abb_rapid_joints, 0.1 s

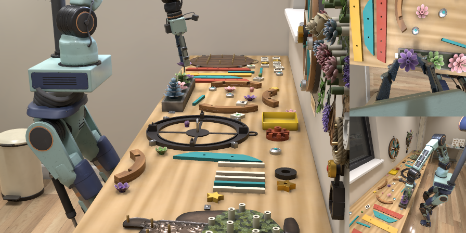R joints -51 35 10 101 -21 38 55, 340 447 927, 18 7 -98, 34 -94 0, 61. Torso joints 372. Base. Camera 647 -1826 1368, -15 95 -29, 99 15 -3
MoveAbsJ [-50.9,34.5,10.4,101.1,-21.4,38.0,55.3], vmax, fine, tool0;
g_MoveTo 61.0;
Set_torso [371.9];
Set_base [0.0,0.0,0.0];

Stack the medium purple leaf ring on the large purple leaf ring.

MoveAbsJ [-51.6,36.8,9.4,101.5,-22.2,35.3,56.4], vmax, fine, tool0;
g_MoveTo 58.8;
Set_base [-0.1,0.0,0.0];
